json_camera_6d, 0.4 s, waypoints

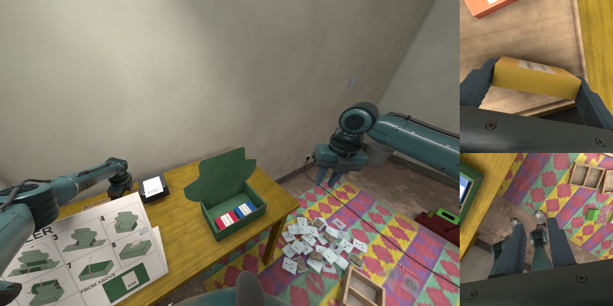R 291 90 469, 0 81 58, 98 12 -16, 26. L -502 209 723, -28 76 59, -7 -63 77, 88. Base. Camera 1420, 0 -81 -58
{"right": {"position": [0.291, 0.090, 0.469], "rotation": [0.195, -0.573, 0.796, 0.981, 0.117, -0.156], "gripper": 0.026}, "left": {"position": [-0.502, 0.209, 0.723], "rotation": [-0.959, -0.175, -0.224, -0.066, -0.630, 0.774], "gripper": 0.088}, "base": [0.000, 0.000, 0.000]}

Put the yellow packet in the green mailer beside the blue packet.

{"right": {"position": [0.291, 0.090, 0.469], "rotation": [0.195, -0.573, 0.796, 0.981, 0.117, -0.156], "gripper": 0.026}, "left": {"position": [-0.502, 0.200, 0.716], "rotation": [-0.959, -0.174, -0.225, -0.067, -0.630, 0.774], "gripper": 0.085}, "base": [0.000, 0.000, 0.000]}
